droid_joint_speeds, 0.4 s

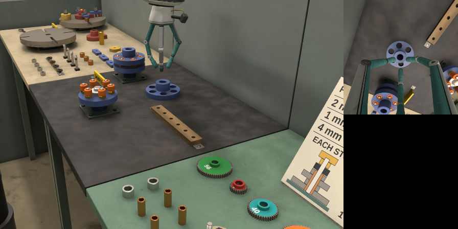R joints 82 27 -90 89 83 -86 -101, 633 -84 103, 0 0 -100, -96 29 0, 35, tips 0 -24 200, 21 12 199, -21 12 199. Torso joints 435. Base. Camera -225 -972 524, 64 63 -44, 70 -71 1

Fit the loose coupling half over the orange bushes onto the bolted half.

[-0.05, -0.02, -0.02, -0.05, -0.04, 0.05, -0.03, 0.64, 0.000, -0.038, 0.002, 0.031, 0.016, 0.000, -0.031, 0.018, 0.000, 0.000, 0.000, 0.000, 0.000]
